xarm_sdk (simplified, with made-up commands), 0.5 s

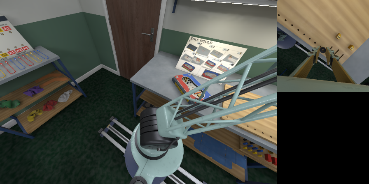R -585 -404 82, -2 -1 -100, -86 -51 2, 27. Base. Camera 23 147 595, 36 -52 -77, -83 -56 0
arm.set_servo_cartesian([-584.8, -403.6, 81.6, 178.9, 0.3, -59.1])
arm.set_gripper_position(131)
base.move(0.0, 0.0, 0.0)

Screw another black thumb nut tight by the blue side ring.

arm.set_servo_cartesian([-463.2, -424.3, 93.4, 179.8, -0.1, -37.1])
arm.set_gripper_position(1)
